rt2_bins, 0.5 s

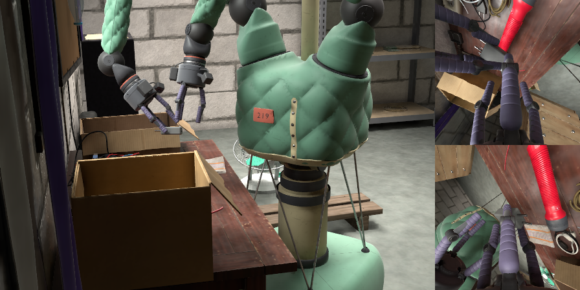R 352 -261 202, -16 68 -72, 54 -55 -64, 41. L 327 -217 227, 34 0 -94, -94 -1 -34, 62. Camera 1621 764 639, -79 -54 -29, -55 83 -2

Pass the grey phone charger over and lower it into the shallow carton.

0 66 58 130 121 143 102 181 120 127 150 128 128 128 101
